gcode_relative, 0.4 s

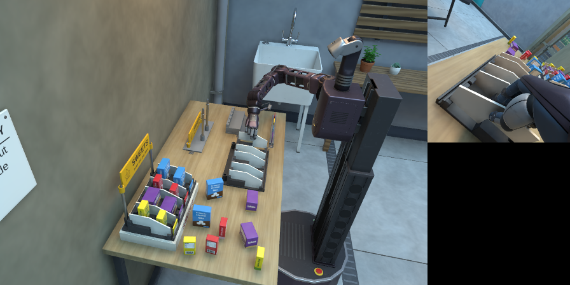R 385 -23 84, -3 7 -100, -4 100 7, 0, tips 13 34 104, 19 45 105, 3 45 104, -8 33 52, -16 30 50. Base. Camera 354 1283 965, 14 -80 -58, -98 -20 4

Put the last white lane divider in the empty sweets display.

G91 G1 X-0.9 Y0.1 Z-15.7
